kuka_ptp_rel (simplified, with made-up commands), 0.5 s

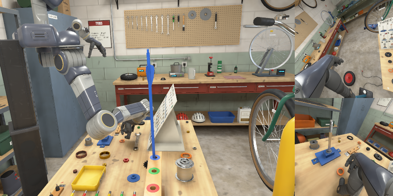R joints 72 38 -95 87 80 -83 -59, 333 -155 891, -34 6 -94, 16 99 0, 23, tips 16 20 107, 17 73 107, 6 43 75, -10 40 66, -22 39 59. L joints 78 94 -46 107 89 -98 29, 417 331 1316, 0 0 -100, -100 0 0, 96, tips 15 12 123, 21 -106 124, 4 -106 125, -13 -107 122, -28 -104 102. Torso joints 711. Base. Camera -156 -1100 1393, 55 79 -26, 82 -58 -3

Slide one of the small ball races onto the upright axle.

R: PTP_REL {A1 0.95, A2 -3.06, A3 -2.90, A4 -2.12, A5 -2.65, A6 2.79, A7 -1.84}
R: GRIP(23.3)
